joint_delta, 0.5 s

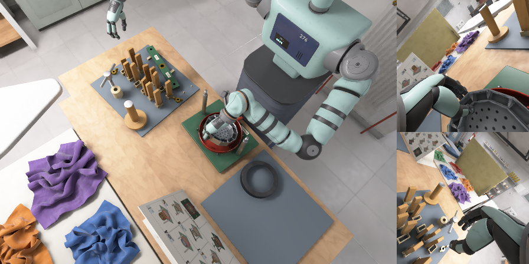R joints 56 82 -29 77 118 -85 12, 554 -460 257, 0 0 -100, 94 34 0, 32, tips 13 17 105, 20 62 106, 5 62 105. L joints 55 28 -49 107 58 -113 101, 507 35 86, 6 -1 -100, -100 5 -6, 15, tips 13 -23 105, 20 -50 105, 5 -51 104. Torso joints 276. Base. Camera 800 266 952, -28 -28 -92, -77 64 4

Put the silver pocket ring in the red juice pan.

R499500500501500501500499t500500500i500500500m500500500 L501493492485493503493485t503471487i497513495m500507497 B500500500
